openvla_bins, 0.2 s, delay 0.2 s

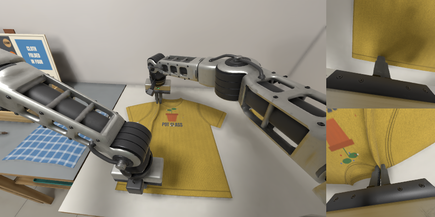R -21 -38 650, 1 65 76, -100 -7 6, 5. L -56 214 366, 0 73 68, 100 6 -7, 0. Base. Head -12 43. Camera 1229, 0 -73 -68

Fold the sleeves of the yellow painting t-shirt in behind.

128 128 128 128 128 128 14 128 128 129 128 128 128 115 128 128 128 128 128
